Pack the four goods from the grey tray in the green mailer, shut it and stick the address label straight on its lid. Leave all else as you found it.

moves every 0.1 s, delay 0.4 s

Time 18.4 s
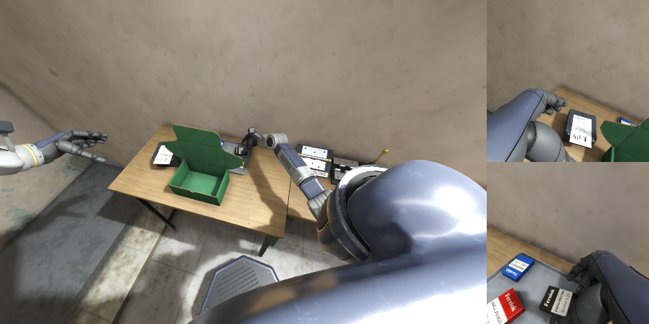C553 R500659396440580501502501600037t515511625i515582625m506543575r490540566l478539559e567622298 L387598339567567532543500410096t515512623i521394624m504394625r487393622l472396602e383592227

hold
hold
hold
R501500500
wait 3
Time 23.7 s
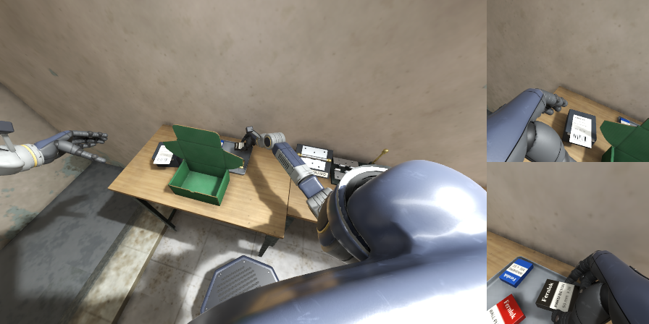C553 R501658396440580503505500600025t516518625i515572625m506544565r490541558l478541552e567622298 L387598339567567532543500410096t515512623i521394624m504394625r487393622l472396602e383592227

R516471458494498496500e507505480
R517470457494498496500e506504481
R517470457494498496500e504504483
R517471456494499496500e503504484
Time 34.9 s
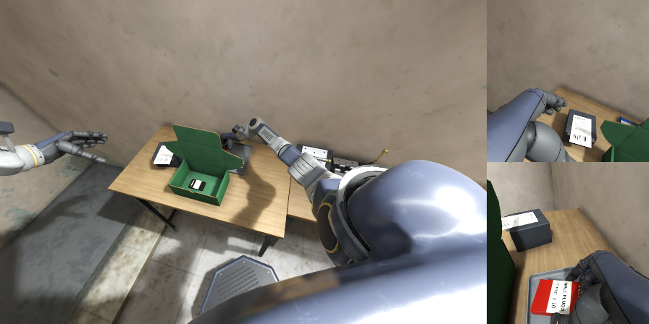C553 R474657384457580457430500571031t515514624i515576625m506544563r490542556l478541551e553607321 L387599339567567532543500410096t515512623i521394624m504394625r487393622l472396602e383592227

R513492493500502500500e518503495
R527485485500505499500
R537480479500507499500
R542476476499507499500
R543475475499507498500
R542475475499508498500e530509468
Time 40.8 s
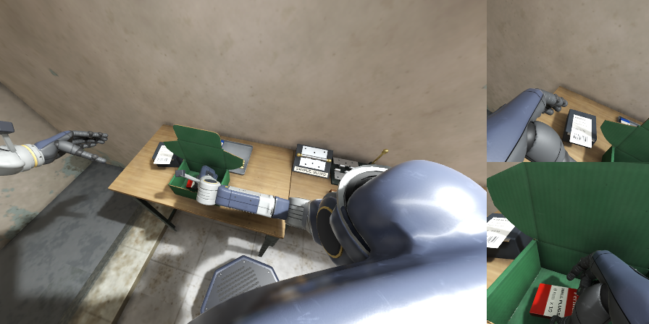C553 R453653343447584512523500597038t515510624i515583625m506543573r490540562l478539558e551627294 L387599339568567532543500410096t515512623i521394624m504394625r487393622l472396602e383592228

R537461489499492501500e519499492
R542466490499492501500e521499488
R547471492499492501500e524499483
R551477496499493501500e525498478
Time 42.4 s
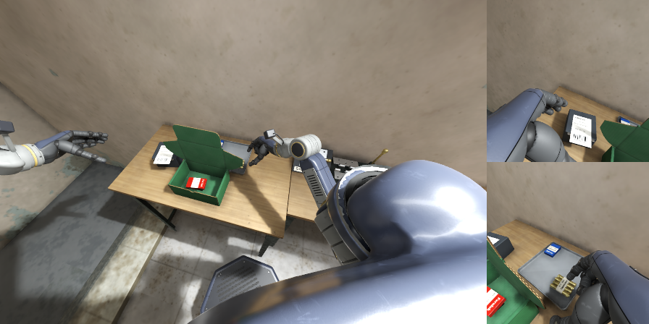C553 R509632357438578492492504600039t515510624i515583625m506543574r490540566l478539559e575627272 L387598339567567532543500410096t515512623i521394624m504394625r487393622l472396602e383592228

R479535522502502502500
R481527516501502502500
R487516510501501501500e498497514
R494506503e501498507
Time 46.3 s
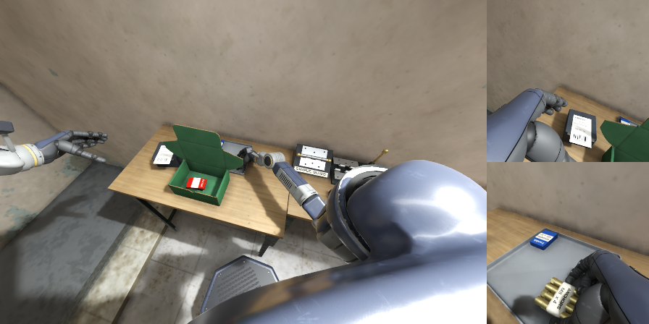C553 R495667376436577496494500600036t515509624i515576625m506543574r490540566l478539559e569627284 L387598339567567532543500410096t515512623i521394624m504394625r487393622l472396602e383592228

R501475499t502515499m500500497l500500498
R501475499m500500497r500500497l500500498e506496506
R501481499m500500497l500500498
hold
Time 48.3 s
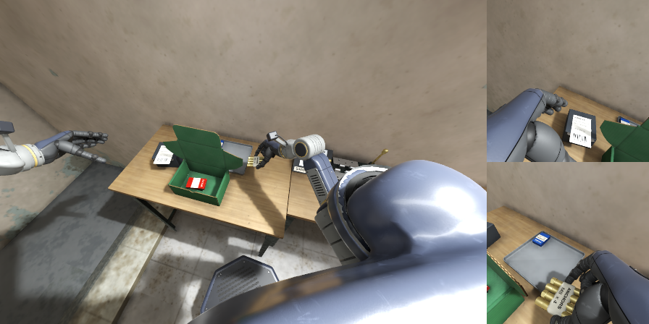C553 R517630350446584488494510599034t515511625i515575625m506545563r490542556l478541551e577626271 L387598339567567531543500410096t515512623i521394624m504394625r487393622l472396602e383592228

R450497482502501500500e483504527
R448504492503502500500e479504528
R448508498504502500500e476502527
R450514503504502501500e477502523
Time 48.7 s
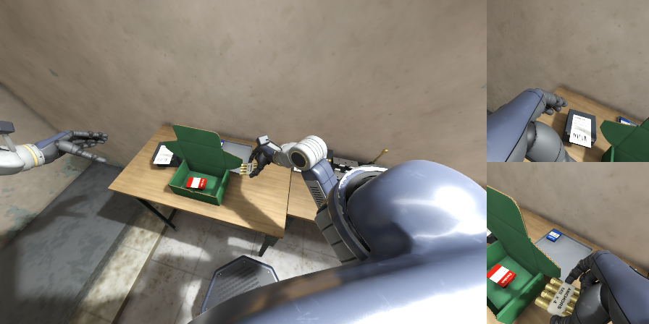C553 R504619333449585489496511599034t515511625i515575625m506545563r490542556l478541551e575626274 L387598339567567532543500410096t515512623i521394624m504394625r487393622l472396602e383592228

R452519506504502502500e479502519
R455526509504502502500e481501513
R459531511503502502500e484500510
R464536512502501502500e487500507
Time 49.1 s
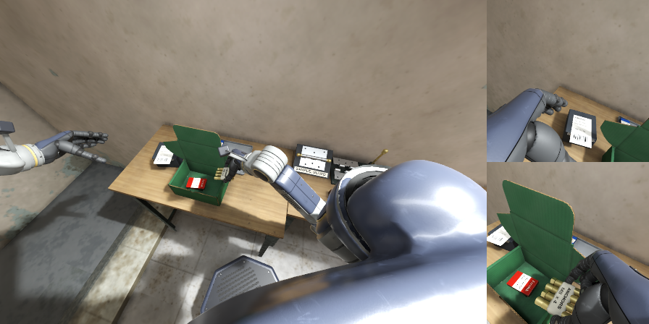C553 R481624332449586495499506600034t515511625i515575625m506545563r490542556l478541551e566627286 L387599339567567532543500410096t515512623i521394624m504394625r487393622l472396602e383592228

R468539513502500502500e488500507
R472540514501500502500e488499509
R475538514e488498510
R482532511e490498508
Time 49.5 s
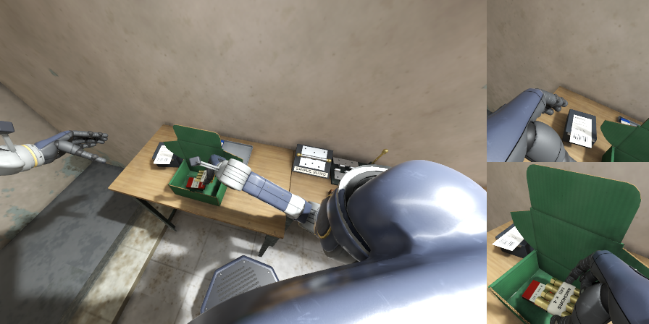C553 R463637337448585499501501600034t515511625i515575625m506545563r490542556l478541551e558628291 L387599339567567532543500410096t515512623i521394624m504394625r487393622l472396602e383592228

R489525507500500502500e494499504
R496519505t503516498i501485497r500501499e497500501
R500514501e499501499
R502507500
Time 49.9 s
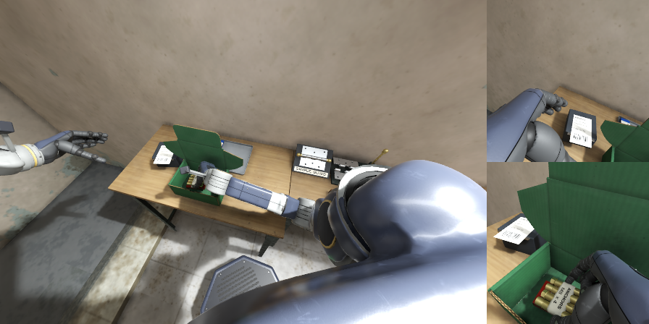C553 R451654342446584500500501600034t515511625i515575625m506545563r490542556l478541551e553627294 L387598339567567532543500410096t515512623i521394624m504394625r487393622l472396602e383592227

R502502500501501500500
hold
R501499500
Rt500512499i502489498
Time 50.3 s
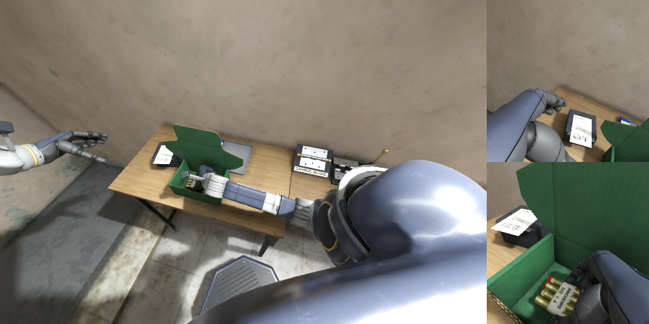C553 R449660343445584500501501600034t516511624i514575625m506545563r490543556l478541551e553627294 L387598339567567532543500410096t515512623i521394624m504394625r487393622l472396602e383592227

Rt500504500i501496500
Rt500499500i500501500
Rt501498500i500502500
Rt501497500i500503500
Rt501496500i500504500
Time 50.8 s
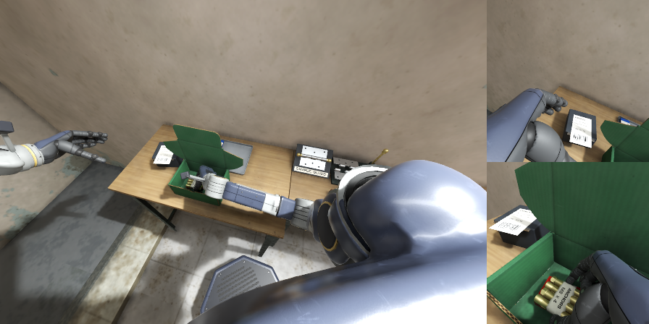C553 R449660343445584501501500600035t516511624i514575625m506545563r490543556l478541551e553627294 L387598339568567532543500410096t515512623i521394624m504394625r487393622l472396602e383592228

Rt499497500i500507500m500499505r500498504l500499502
Rt499501500m500498507r500499504l501498505
R502498499t499503500m500498507r500498507l500499504
R505487497500499499500i501501500m500500506
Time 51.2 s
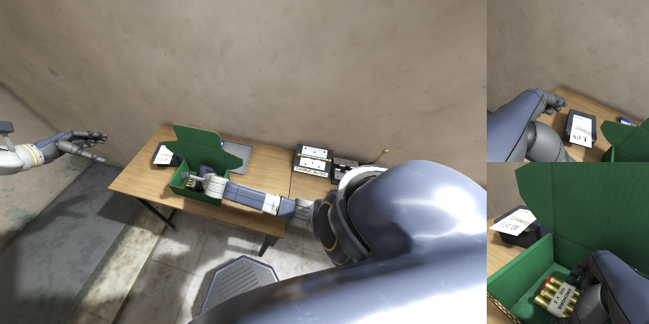C553 R449660343445584501501500600040t516507624i514578625m506545563r490543556l478541551e553627294 L387598339567567532543500410096t515512623i521394624m504394625r487393622l472396602e383592228

R509473495501498498500m500500505r500500504l500500502
R515462492503497497500t500501500r500500502e508496505
R521456489503495495500r500500502e510495507
R525455487503494494500r500500502l501500502e510494509
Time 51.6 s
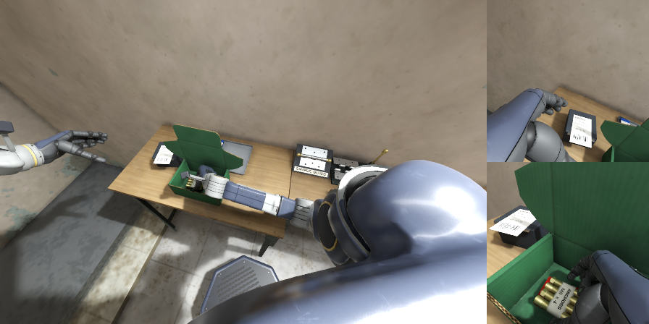C553 R450658343446584501501500600040t515508624i514584625m506543571r490540562l478540556e553627294 L387598339568567532543500410096t515512623i521394624m504394625r487393622l472396602e383592228

R526455487504494494500r500500502e510493511
R528456488504493494500e511491514
R531458489503492494500l500500501e513489516
R535461491504491494500l500499501e517487514
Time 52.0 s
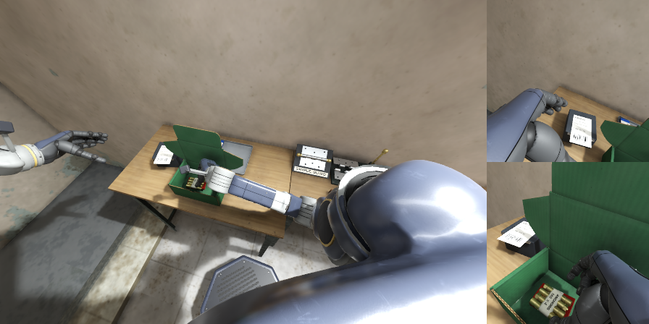C553 R458640339451587501494495600040t515509624i515584625m506543574r490540565l478540557e557626296 L387598339568567532543500410096t515512623i521394624m504394625r487393622l472396602e383592228

R538464494504489493500
R541470499504487493500
R542477504505485493500
R539485512505484494500
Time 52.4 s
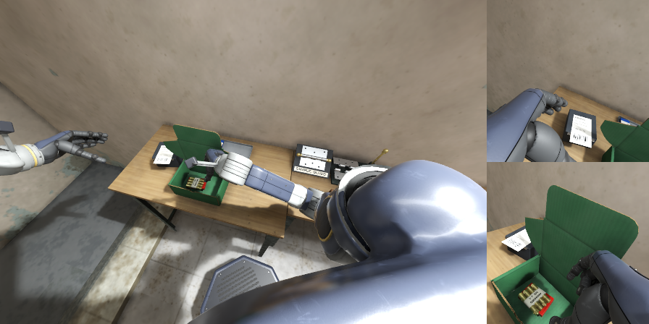C553 R471622335459591502482490598040t515509624i515584625m506543574r490541566l478540559e563622301 L387598339568567532543500410096t515512623i521394624m504394625r487393622l472396602e383592228

R532492519505483494500e533485494
R523498526505483494500e527483499
R515502532506484495500e519484503
R507507538507484495500
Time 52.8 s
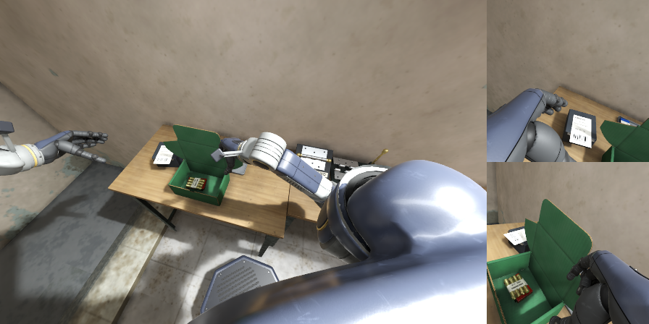C553 R489612337468595500461486591040t515509624i515584625m506543574r490540566l478539559e576616301 L387598339568567532543500410096t515512623i521394624m504394625r487393622l472396602e383592228

R500511541507484495500
R494517542507485495500
R490521543508486494500
R487526542509487494500
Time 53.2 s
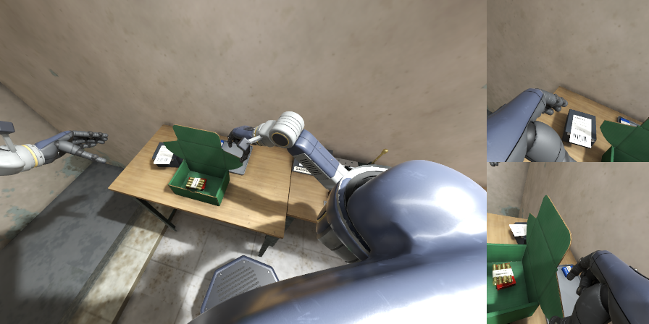C553 R496613351476597502438483577040t515509624i515584625m506543574r490540566l478539559e585609302 L387599339567567532543500410096t515512623i521394624m504394625r487393622l472396602e383592228

R485529539508488494500e485490522
R484532536508489493500e482490522
R483534535508489493500e478493521
R481536533508490493500e473495520
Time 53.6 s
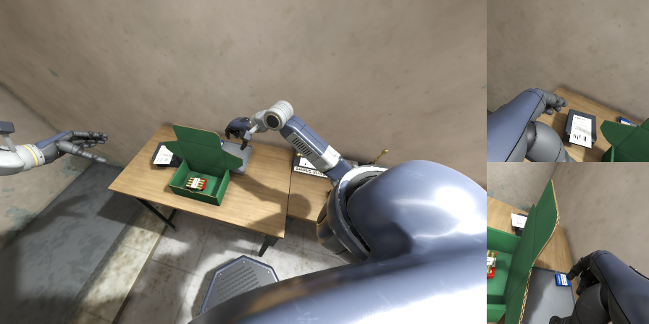C553 R492622370483598508422482559040t515509624i515584625m506543574r490540566l478539559e582605310 L387599339567567532543500410096t515512623i521394624m504394625r487393622l472396602e383592227

R480536531508490492500e469494520
R478536530508490491500e465493519
R477536529508490491500e460494517
R476535527508489491500e455493516
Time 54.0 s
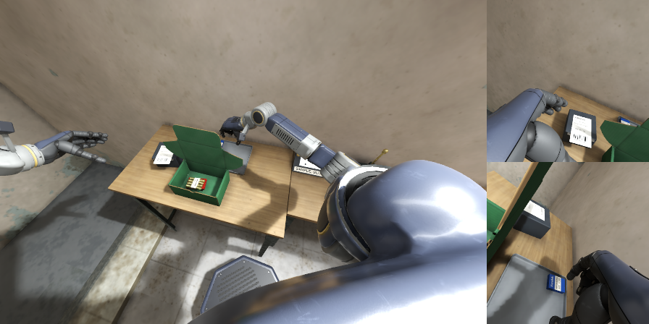C553 R487634385491598515412485546040t515509624i515584625m506543574r490540566l478539559e576601318 L387598339567567532543500410096t515512623i521394624m504394625r487393622l472396602e383592227

R477533525508490492500e451493513
R480526521507492493500
R485519514505494494500
R492510505503496497500
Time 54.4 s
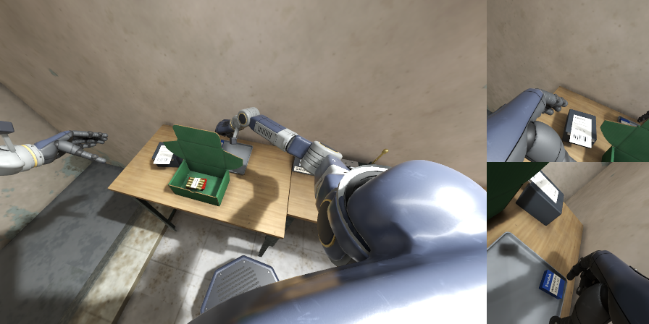C553 R476652401501597526404494528040t515509624i515584625m506543574r490540566l478539559e556597328 L387598339567567532543500410096t515512623i521394624m504394625r487393622l472396602e383592227

R498503500
hold
hold
hold
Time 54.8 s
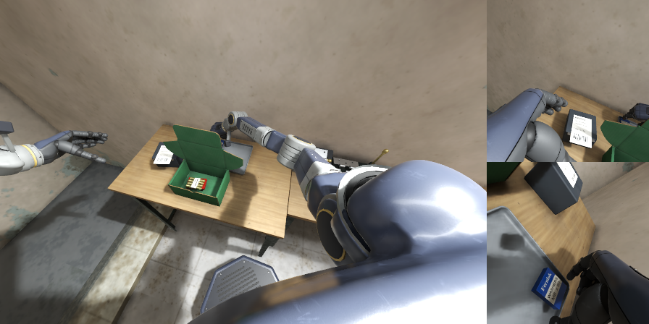C553 R470660408506594533402500520040t515509624i515584625m506543574r490540566l478539559e542595330 L387598339567567532543500410096t515512623i521394624m504394625r487393622l472396602e383592227

hold
R500499497
hold
hold
hold
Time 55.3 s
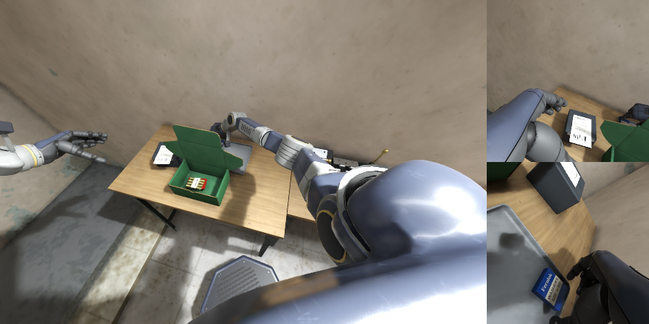C553 R470660408506594534402500519040t515509624i515584625m506543574r490540566l478539559e541595330 L387598339567567532543500410096t515512623i521394624m504394625r487393622l472396602e383592227

R500503498499500497500
R500506497499500494500
R501506497499500495500
R503506498500500497500
R507503498
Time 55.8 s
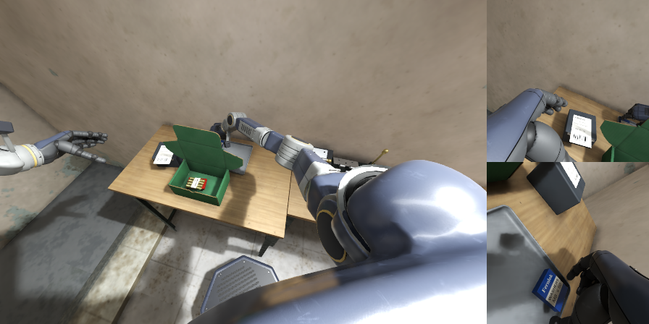C553 R470661408507594533402500519040t515509624i515584625m506543574r490540566l478539559e540595330 L387598339567567532543500410096t515512623i521394624m504394625r487393622l472396602e383592227

R511500496
R513499496
R512499496
R509498497500500501500
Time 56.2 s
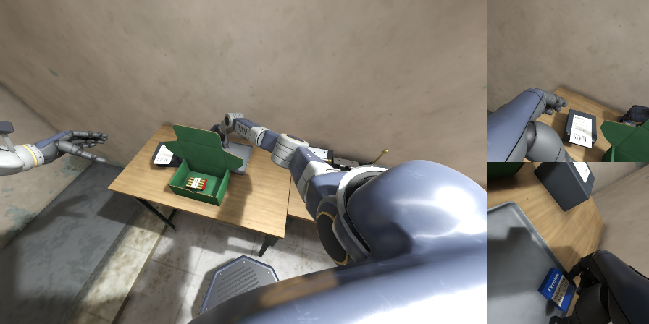C553 R471664407513594533402507519040t515509624i515584625m506543574r490540566l478539559e538594330 L387598339567567532543500410096t515512623i521394624m504394625r487393622l472396602e383592227

R504496499500500503500
R496494500501500504500
R491493501501500505500
R492494500
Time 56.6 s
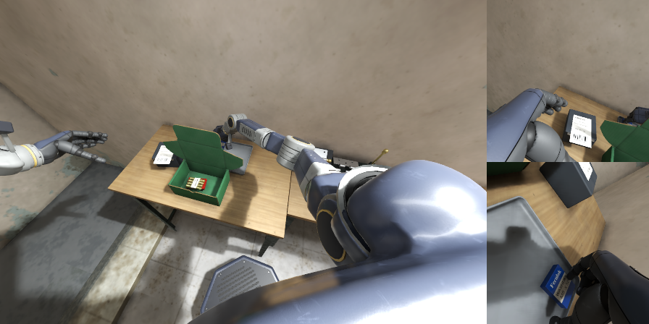C553 R475664406513594533402507519040t515509624i515584625m506543574r490540566l478539559e544596329 L387598339567567532543500410096t515512623i521394624m504394625r487393622l472396602e383592227

hold
hold
hold
R499505498500502501500
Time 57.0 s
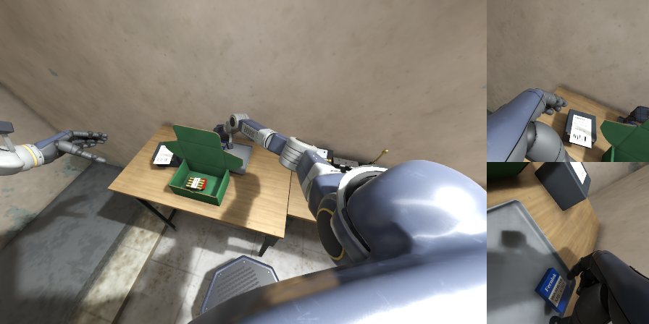C553 R473662407507594533402500519040t515509624i515584625m506543574r490540566l478539559e543596329 L387598339567567532543500410096t515512623i521394624m504394625r487393622l472396602e383592227

R496510498500505501500
R496513498
R499512499
R501507499
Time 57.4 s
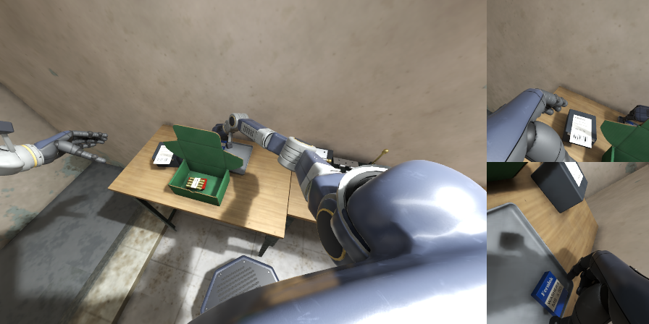C553 R472661407507594533402500519040t515509624i515584625m506543574r490540566l478539559e543597329 L387598339567567532543500410096t515512623i521394624m504394625r487393622l472396602e383592227

hold
hold
R501499498500501500500
hold
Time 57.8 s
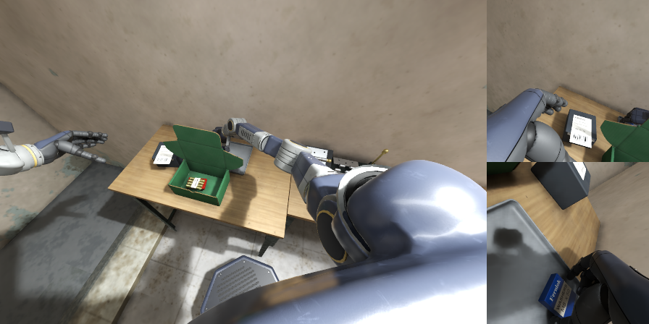C553 R471667407508594533403500523040t515509624i515584625m506543574r490540566l478539559e540598328 L387598339567567532543500410096t515512623i521394624m504394625r487393622l472396602e383592227

Rt500505500i500495500
hold
Ri500495500
Rt500504500i500495500
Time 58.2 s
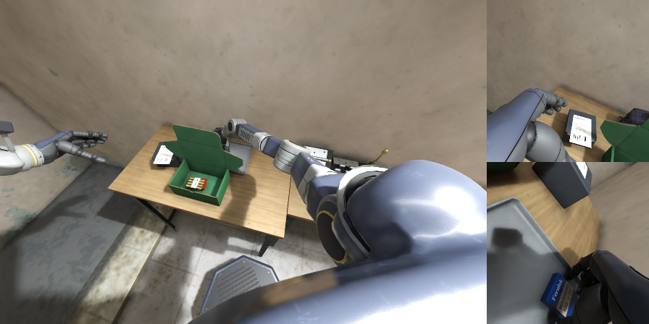C553 R471667407508594533403500524040t515509624i515584625m506543574r490540566l478539559e540598328 L387598339567567532543500410096t515512623i521394624m504394625r487393622l472396602e383592227

Ri500495500
Rt500504500i500495500
Rt500504500i500495500
Rt501504500i500495500
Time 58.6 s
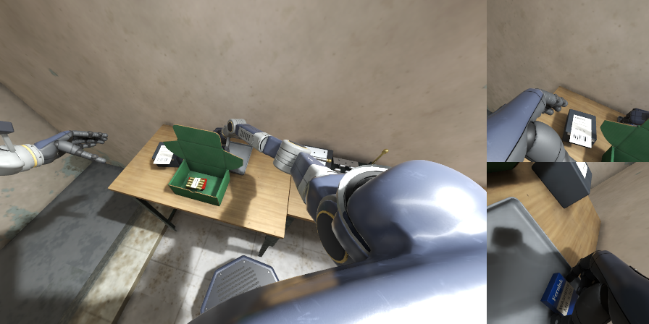C553 R471667407508594533403500524033t515513624i515579625m506543574r490540566l478539559e540598328 L387598339567567532543500410096t515512623i521394624m504394625r487393622l472396602e383592227

Ri500496500
Rt501509499i501492499m500500498r500500497l501501498
Rt501514498i501487497m500500497
Rt501514498i502486497m500500497r500500497l501501497
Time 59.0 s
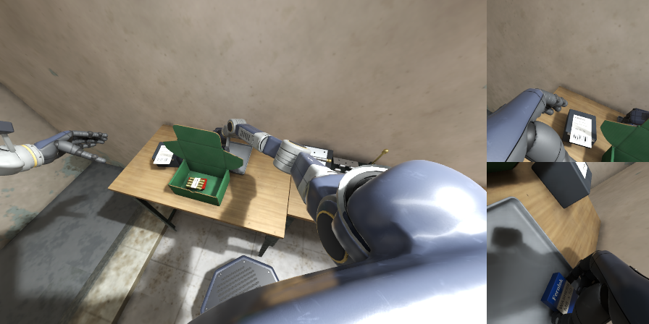C553 R471667407508594533403500524028t515516625i515574626m506543574r490540566l478539559e540598328 L387598339567567532543500410096t515512623i521394624m504394625r487393622l472396602e383592227

R501493499t501516497i502484496m500500497r500500497l501500498
R501482499i502485497m500500497r500500497l500500498
R502475499m500500497r500500497l500500498e510490506
R502475498m500500497r500500497l500500498e510490506
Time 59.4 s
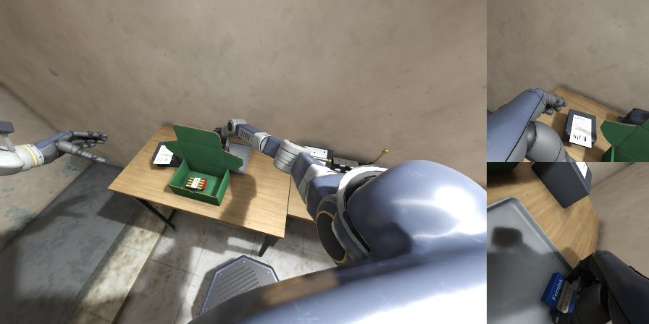C553 R471667407508594533403500524026t515517624i515573625m506543571r490541564l479540557e540598328 L387598339567567532543500410096t515512623i521394624m504394625r487393622l472396602e383592227

R501482498e505493504
R501491499m500500497r500501497l500501498
hold
Rm500500497r500501498l500501498
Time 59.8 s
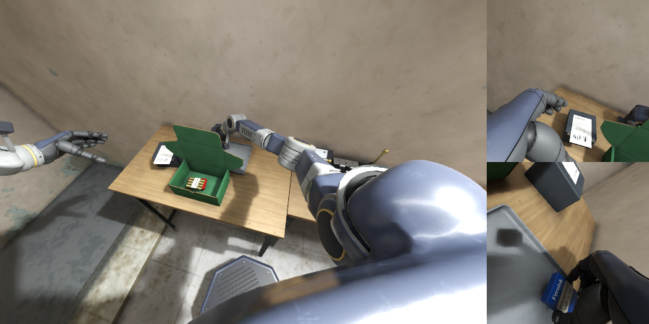C553 R471659407508594533403500524026t515518624i516573625m506543568r490540560l479540555e544595330 L387598339567567532543500410096t515512623i521394624m504394625r487393622l472396602e383592227

R500499498
R506494494m500501498r500501498l500501498
R516486486500499501500
R527479478501499502500
R533474472501499503500
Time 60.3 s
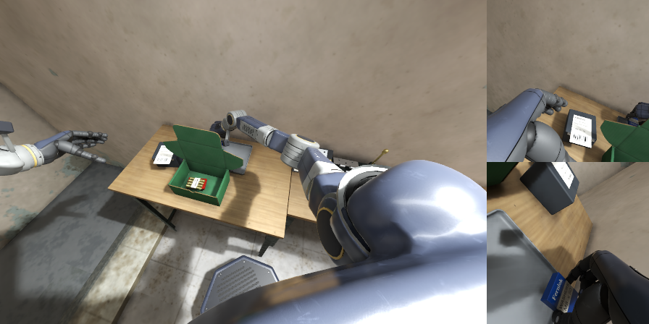C553 R471657407508594533403500524026t515518624i516573625m506543564r490541557l478541552e545594330 L387598339567567532543500410096t515512623i521394624m504394625r487393622l472396602e383592227

R536472469500498503500e548506482
R536471468500499502500e545504480
R534472466501499502500e541504477
R533473465501500502500e537504474
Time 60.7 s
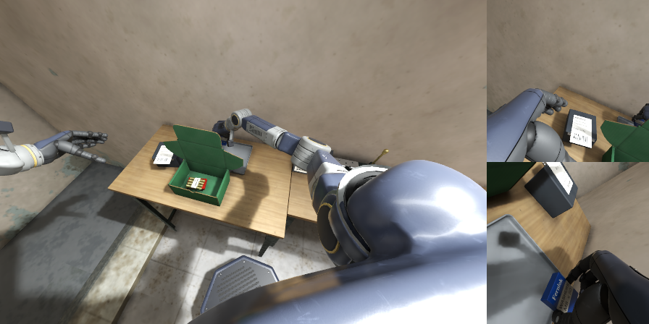C553 R479650400506594534403498523026t515518624i516573626m506544563r490542556l478542551e562597326 L387598339568567531543500410096t515512623i521394624m504394625r487393622l472396602e383592227

R532473464501500501500e533504473
R530473462501500501500e530504472
R528474460502501501500e527502471
R525474458502501500500
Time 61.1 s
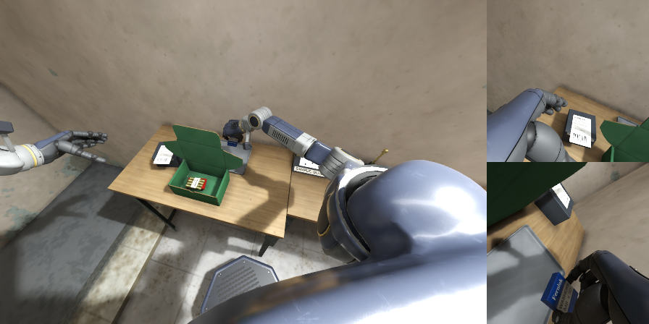C553 R493638386501593536402493521026t515518624i516573626m506544563r490542556l478542551e581600315 L387598339568567531543500410096t515512623i521394624m504394625r487393622l472396602e383592227

R521475456502501500500
R517477454502502500500
R509480451502502500500
R499484449502502499500
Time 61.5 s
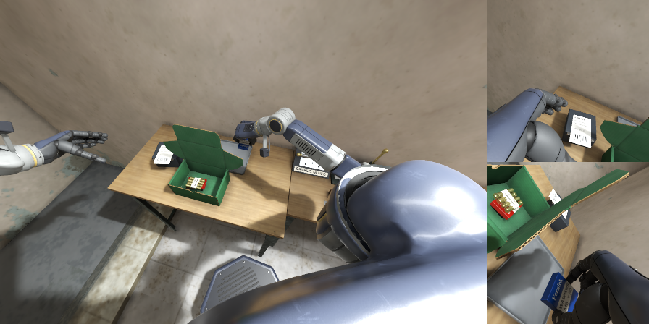C553 R506627370500592539403491522026t515518624i516573626m506544563r490542556l478542551e593601302 L387598339567567531543500410096t515512623i521394624m504394625r487393622l472396602e383592227

R485492453502502498500
R471503461501501498500
R460514472500501498500
R455522484
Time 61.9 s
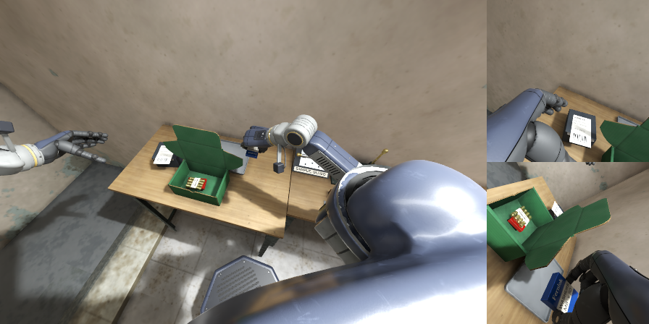C553 R511617350501590543404490524026t515518624i516573626m506544563r490542556l478542551e598604290 L387598339567567531543500410096t515512623i521394624m504394625r487393622l472396602e382592228

R455526493499500498500
R456527499
R456528503499500499500e462509519
R456529505499500499500e463506518
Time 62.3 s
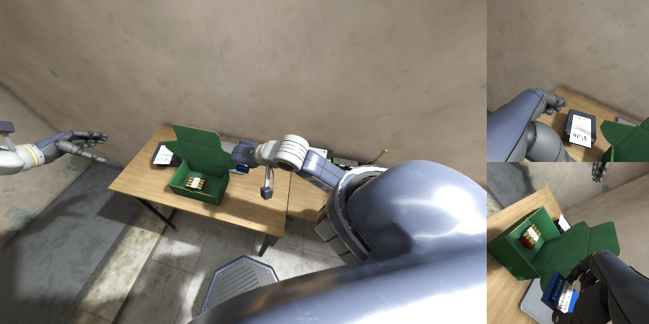C553 R497620336504590544404492526026t515518624i516573626m506544563r490542556l478542551e586611298 L387598339567567532543500410096t515512623i521394624m504394625r487393622l472396602e383592228

R457529508499500499500
R457529510498500499500
R457528511498500499500
R458526511499500499500
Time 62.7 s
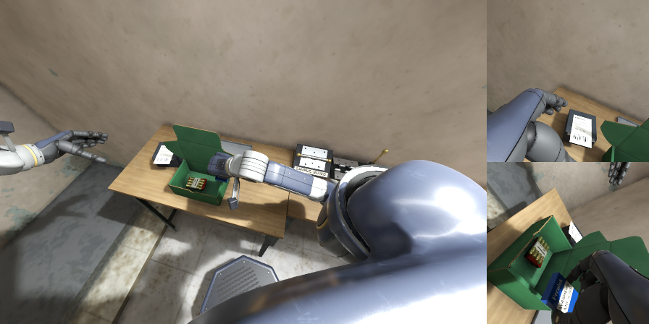C553 R478633335507590542404495527026t515518624i516573626m506544563r490542556l478542551e569616306 L387598339567567532543500410096t515512623i521394624m504394625r487393622l472396602e383592228

R465523510
R475519508500500500500
R486516506
R494514504e495499501
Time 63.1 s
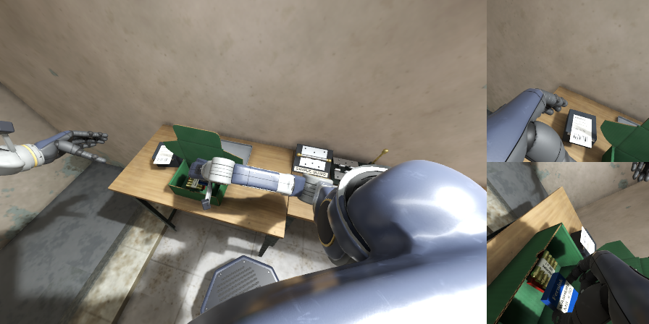C553 R459646339510591539404499527026t515518624i516573626m506544563r490542556l478542551e553616312 L387598339567567532543500410096t515512623i521394624m504394625r487393622l472396602e383592227

R499511501
hold
hold
hold
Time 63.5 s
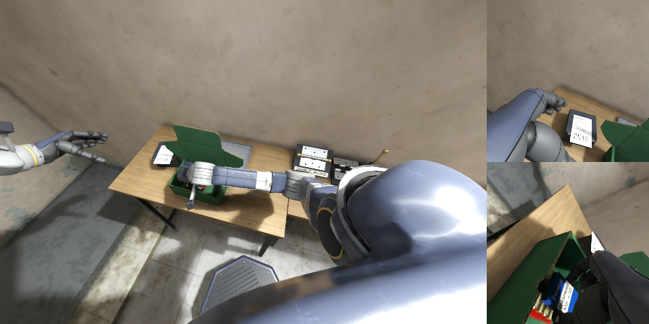C553 R449655342511591539404501527026t515518624i516573626m506544563r490542556l478542551e546615314 L387598339567567532543500410096t515512623i521394624m504394625r487393622l472396602e383592227

hold
hold
hold
R502499501
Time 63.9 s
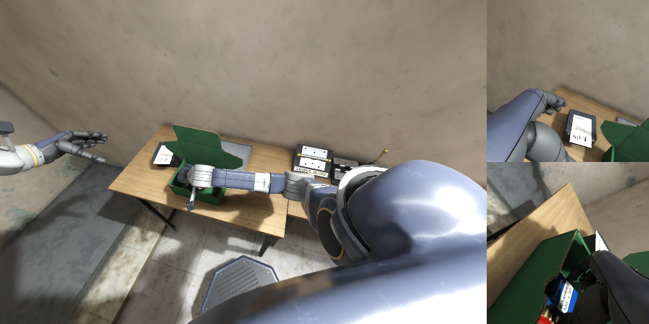C553 R448657342511591539404500527026t515518624i516573626m506544563r490542556l478542551e546616313 L387599339568567532543500410096t515512623i521394624m504394625r487393622l472396602e383592227

hold
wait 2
Rt501508499i501492499 L501500499t500492501i500508501m500508500r500508500l500506503
R501497499t501500500i500499500 Lt500489501i500512501m500512500r500512500l500509505
R504487498t500498500i500501500 L502501499t500488501i500513501m500512500r500512500
